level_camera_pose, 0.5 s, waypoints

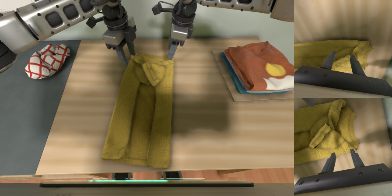R 92 376 448, -13 99 2, 14 0 99, 46. L -67 365 405, 15 99 -2, 43 -4 90, 46. Base. Head 0 58. Camera 1255, 0 85 53, 100 0 0
R523594362487599502514500599046 L483591351515599498543496590046 B500500500 E500500

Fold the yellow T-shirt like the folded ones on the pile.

R523595363487599502515500599046 L486595365514599498515500599046 B501500500
